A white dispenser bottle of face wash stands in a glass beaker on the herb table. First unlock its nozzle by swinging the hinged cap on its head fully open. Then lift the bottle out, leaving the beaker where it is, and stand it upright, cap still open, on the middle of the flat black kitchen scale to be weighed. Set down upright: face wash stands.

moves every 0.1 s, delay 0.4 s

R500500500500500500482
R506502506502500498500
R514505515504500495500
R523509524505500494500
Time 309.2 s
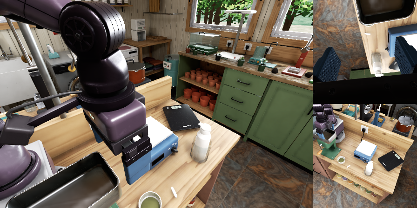C533 R485552291500600500433500574094e414481302

R530513532506500494500
R533514536506500494500
R534514537506500493500
R535515537506500493500
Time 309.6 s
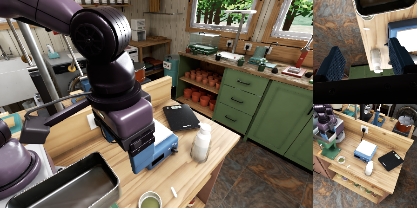C533 R489554296505600504433500574076e416481302

R535515537506501493500
R534515537506500493500
R534515536506500493500
R534516536506500493500
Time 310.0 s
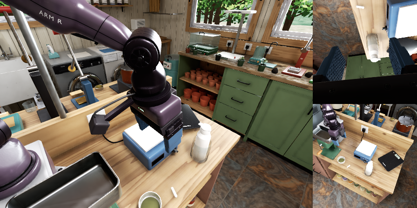C533 R504560311514598513433500574076e426483303

R534517536506500492500
R534518535506500492500
R533519535506500493500
R532519532506501493500
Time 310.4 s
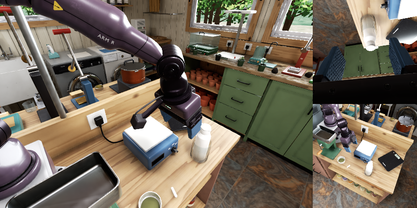C533 R519567328523595521433500574076e439488306

R529520529507501493500
R523518523507500493500
R517515516506500493500
R510509509504500494500
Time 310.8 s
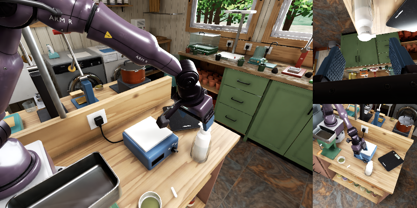C533 R534575343533590530433500574076e452496310

R504504503
hold
hold
R500501500500500500496
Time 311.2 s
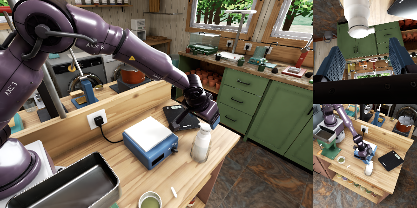C533 R543583352542583537433500575076e461504312

R504505503
R508510506
R509514506
R508516505
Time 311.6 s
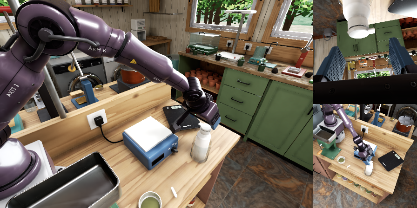C533 R543583353543582538433500575076e462505311

R505512503
R502507501
R500504500
R500501500
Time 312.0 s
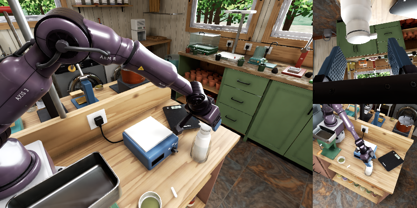C533 R547588355543582538433500575072e465509313

hold
R500500500500500500460
R500500500500500500460
R500500500500500500460
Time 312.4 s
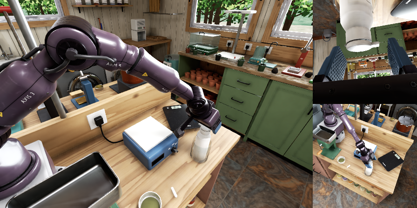C533 R547591356543582538433500575072e467512313

R500500500500500500460
R500500500500500500490
R500500500500500500490
R500500500500500500490
